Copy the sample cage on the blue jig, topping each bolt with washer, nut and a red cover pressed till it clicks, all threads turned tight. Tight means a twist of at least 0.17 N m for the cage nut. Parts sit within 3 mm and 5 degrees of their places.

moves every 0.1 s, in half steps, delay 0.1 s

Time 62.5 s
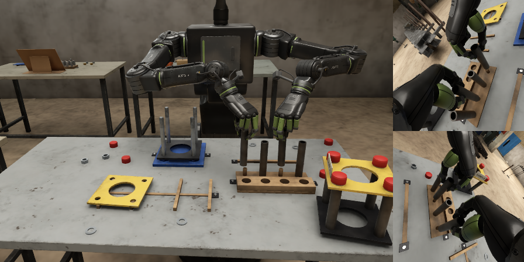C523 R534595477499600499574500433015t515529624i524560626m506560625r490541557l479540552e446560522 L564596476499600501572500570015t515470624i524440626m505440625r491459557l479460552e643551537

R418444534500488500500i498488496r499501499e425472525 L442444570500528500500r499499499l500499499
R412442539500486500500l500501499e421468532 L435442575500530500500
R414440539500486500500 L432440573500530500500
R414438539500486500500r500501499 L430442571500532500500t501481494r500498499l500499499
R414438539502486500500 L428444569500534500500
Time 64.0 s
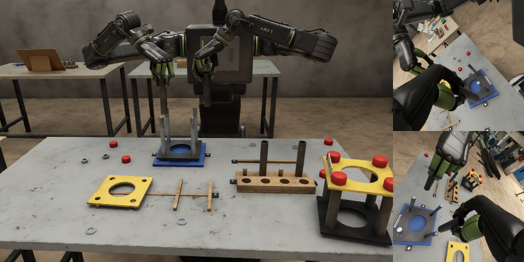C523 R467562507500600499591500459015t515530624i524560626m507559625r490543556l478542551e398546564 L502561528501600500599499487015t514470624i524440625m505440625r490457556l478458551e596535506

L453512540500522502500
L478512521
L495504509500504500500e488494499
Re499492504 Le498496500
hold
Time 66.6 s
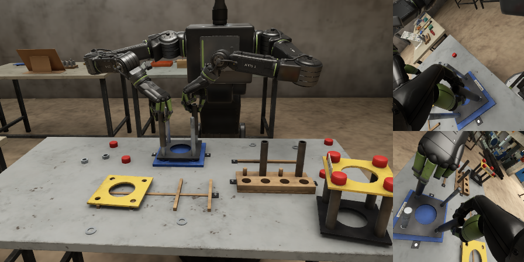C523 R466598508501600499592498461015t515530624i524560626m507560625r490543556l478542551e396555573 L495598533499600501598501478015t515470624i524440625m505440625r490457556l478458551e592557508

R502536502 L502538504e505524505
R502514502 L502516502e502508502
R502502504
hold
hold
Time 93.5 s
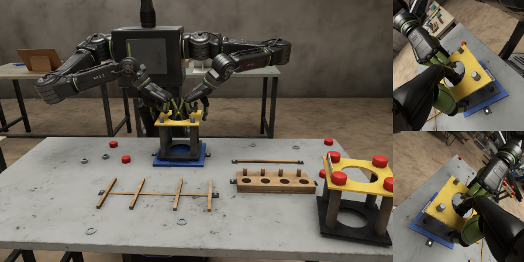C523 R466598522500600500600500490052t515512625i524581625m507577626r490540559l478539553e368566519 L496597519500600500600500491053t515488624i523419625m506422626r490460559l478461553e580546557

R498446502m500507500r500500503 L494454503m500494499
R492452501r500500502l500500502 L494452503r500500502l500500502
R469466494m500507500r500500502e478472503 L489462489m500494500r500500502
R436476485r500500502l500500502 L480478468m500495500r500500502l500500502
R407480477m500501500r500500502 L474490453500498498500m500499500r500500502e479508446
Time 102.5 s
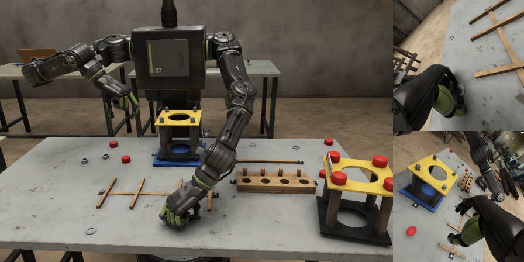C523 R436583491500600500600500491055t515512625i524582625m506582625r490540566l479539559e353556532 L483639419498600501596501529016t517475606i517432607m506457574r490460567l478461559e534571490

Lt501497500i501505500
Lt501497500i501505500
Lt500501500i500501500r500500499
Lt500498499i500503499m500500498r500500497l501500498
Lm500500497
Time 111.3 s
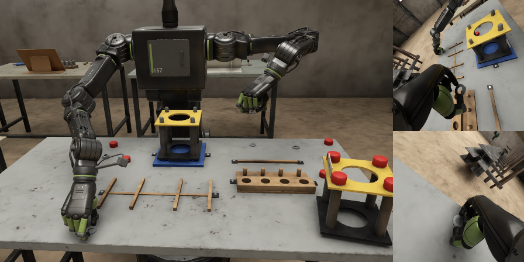C523 R424638413500600498494498400016t517525606i518567607m506543574r490540566l479539559e394577508 L543586492499600501596501529013t516473607i517435608m506455564r490458557l478459552e607537560

R498500502t500503501i500496501
Rt500500499i500499500
Rt500502498i500497498m501500497r500500498l500500498
Rr500500497
Rt500504499i500496499m500500497l501500497
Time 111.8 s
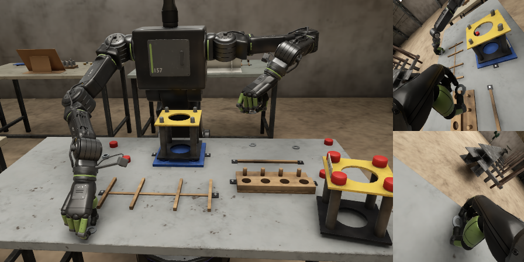C523 R424638413500600498494498400014t517525606i518565607m506543572r490540565l479539558e394577508 L543586492499600501596501529013t516473607i517435608m506455564r490458557l478459552e607537560

Rm500500497r500500497
Rm500500497r500500497l501501498
Rm500500497l500500498
R496500502m500500497r500500497l500500498 L494498501
R496492502 L470502500
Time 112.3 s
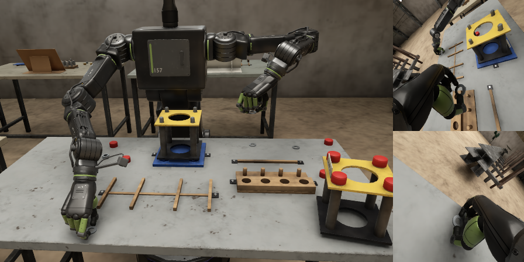C523 R424638413500600498494498400013t517526606i517566607m506543568r490540561l479539555e394577508 L543586492499600501596501529013t516473607i517435608m506455564r490458557l478459552e607537559

R497482504m500501498r500501498l500501498 L439506499
R499468512500498500500 L415508498
R499456524500496500500e459484511 L401506498
R500438546500492500500m500500499r500501499l500501499 L395504499
R498422567500490500500l500501500 L395500499e468530403
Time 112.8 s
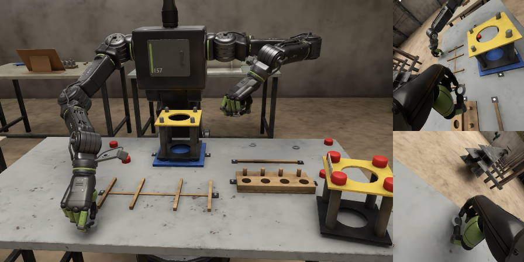C523 R424631417500600498496498400013t517527606i517565608m506544565r490541558l479540553e385574510 L524589491499600501596500529013t516473607i517435608m506455564r490458557l478459552e604544542

R499416577500492500500m500500501r500501500 L397494498t500498499i501505498
R501416578502492500500t500503499i501495498m500500501 L397490496
R503418578502492500500 L397490496
R503416578502492500500m500500499r499500499 L397488496
R502414580502492500500 L397488496
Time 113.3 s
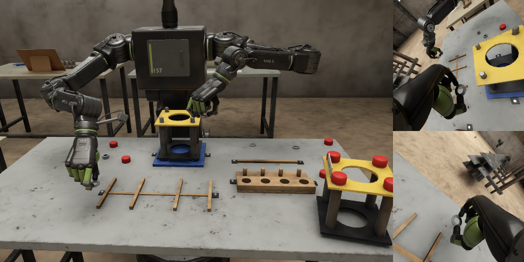C523 R424610437499600498504498400013t517527607i518565608m506544566r490542558l478541553e368569519 L497587489499600501596500529013t517473607i518435608m506455564r490458557l478459552e590551514

R501414578502494498500 L399490498
R499414579502494498500e462462523 L397488498498500498500e406500419
R499418577502492500500e466460520 L397488496e403494427
R500434563 L399490496e402496439
R500452546502496500500 L403494498e403500451
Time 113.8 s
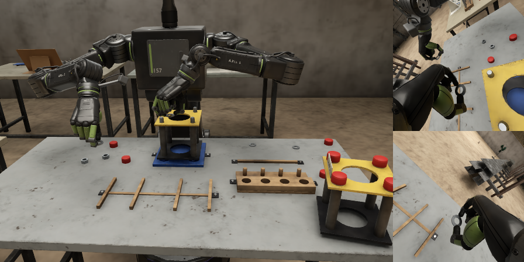C523 R424589457500600498510498401013t517527607i518565608m506544565r490542558l478541553e359560525 L469585488500600501596499529013t517473607i518435608m506455564r490458557l478459552e564551494

R501474526502496500500 L421496497e419498465
L443498499
L472498501
L492498503
R504496502
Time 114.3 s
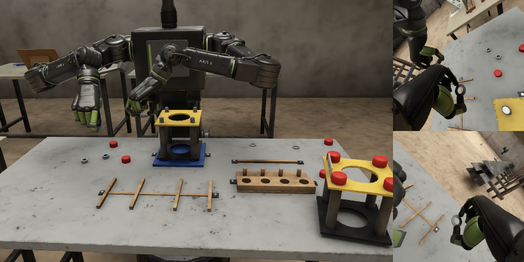C523 R423585462500600499512499401013t517527607i518565608m506544565r490542558l478541553e358559526 L453584487500600501596499529013t517473607i518435608m506455564r490458557l478459552e551551488

R502496502
hold
hold
R502498502 L504498500
hold
hold
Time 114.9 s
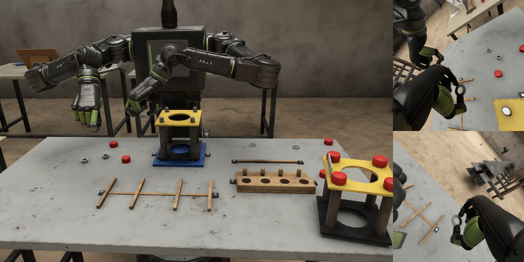C523 R423584461500600499512499401013t517527607i518565608m506544565r490542558l478541553e358559526 L453584487500600501596500529013t517473607i518435608m506455564r490458557l478459552e552551488

hold
B498502500
L502500502 B491507500
B480514500
B469522501
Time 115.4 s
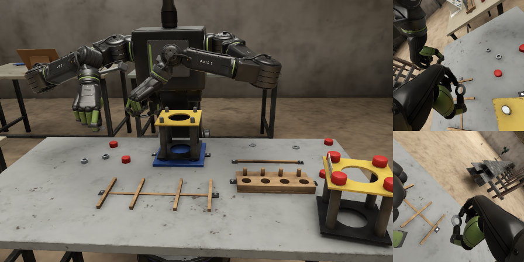C523 R425585463500600500512500401013t517527607i518565608m506544565r490542558l478541553e361559529 L455585488500600501596499529013t517473607i518435608m506455564r490458557l478459552e555551492

B461529501
R509492507 B455533501
B450536501
B448538501
B450537501
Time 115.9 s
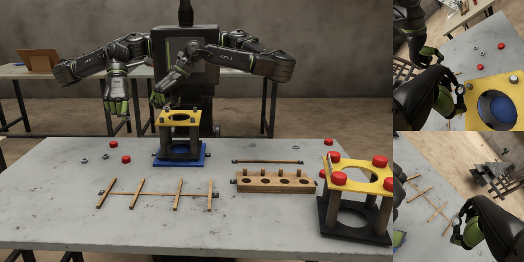C523 R445584485500600499512499401013t517527607i518565608m506544565r490542558l478541553e381559551 L475585510500600500596500529013t517473607i518435608m506455564r490458557l478459552e575551515

B452535501
B457531501
B464526500
B473519500
B483512500
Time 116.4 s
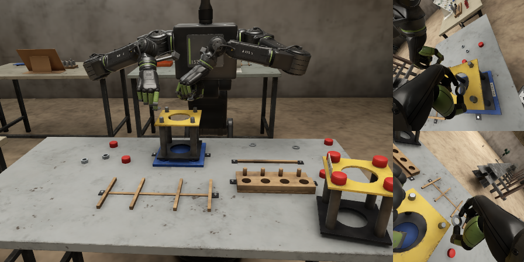C523 R465584507500600499512499401013t517527607i518565608m506544565r490542558l478541553e399559571 L495584532500600500596500530013t517473607i518435608m506455564r490458557l478459552e593551535

L494500497 B493505500
Lt501497498
hold
hold
hold
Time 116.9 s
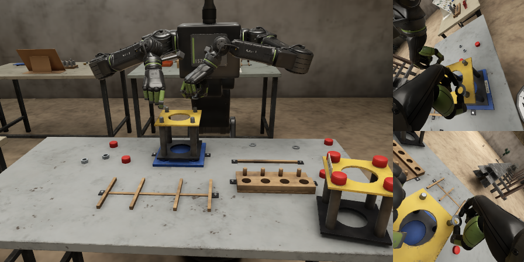C523 R466585508500600500512500401013t517527607i518565608m506544565r490542558l478541553e400559573 L495585534500600501596500530013t518473607i518435608m506455564r490458557l478459552e594551536

hold
hold
hold
hold
hold
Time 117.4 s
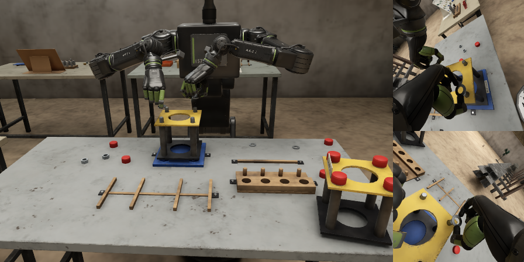C523 R466584509500600499512499401013t517527607i518565608m506544565r490542558l478541553e400559573 L496585534500600500595500530013t518473607i518435608m506455564r490458557l478459552e594551537

R500510498 L502512496
R499524494 L503526492
R501534494 L503532492
R504532496500502500500 L502530496
R502520500 L502518500
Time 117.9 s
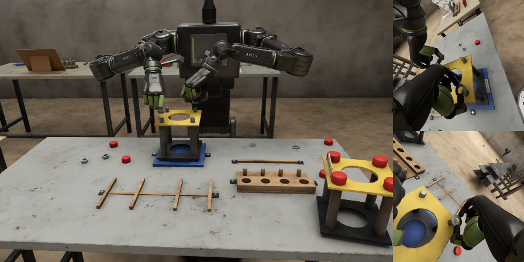C523 R466590507500600500512500401013t517527607i518565608m506544565r490542558l478541553e401562574 L496590532500600501595500530013t518473607i518435608m506455564r490458557l478459552e595555537

hold
hold
hold
hold
hold
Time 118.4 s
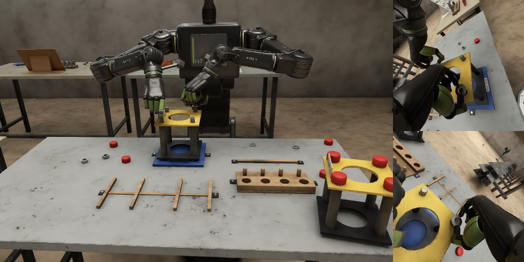C523 R466592507500600500512500401013t517527607i518565608m506544565r490542558l478541553e401562574 L496592532500600501595500530013t518473607i518435608m506455564r490458557l478459552e595555537

R500500498 L502500498
R496504496 L499504494500502502500
R496510500 L500510496
R500516502 L502516500t499497498
R502522502 L502522502
R502524502 L502526502
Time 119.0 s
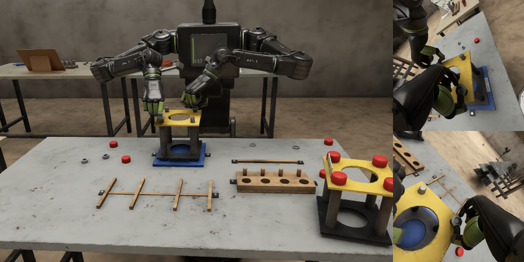C523 R465595507500600500512500401012t517527607i518565608m506544565r490542558l478541553e401564575 L496595531499600501596501529013t518473607i518435608m506455564r490458557l478459552e595558538

R500516502 L500518502
L500504502t499499499i501503499m500500501r500500501
Lm500500502r500501502l501501501
hold
Rt500502499i500496499 Li500503499r500500501
